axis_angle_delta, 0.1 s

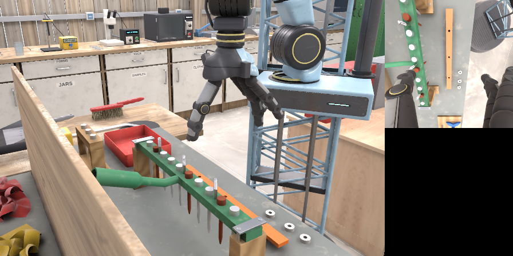R 503 -80 219, 0 0 -100, -79 61 0, 152, tips 0 -91 176, 30 124 158, 0 89 178, -30 124 157. Camera 1210 144 495, -85 -38 -36, -40 92 -1

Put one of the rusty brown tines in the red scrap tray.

position: 2.1 0.5 0.1; rotation: 0.00 0.00 -1.00 18.5; gripper: 14.0; thumb: 0.0 0.9 0.0; index: 0.0 0.1 0.0; middle: 0.0 -1.0 0.0; ring: 0.0 0.1 -0.1
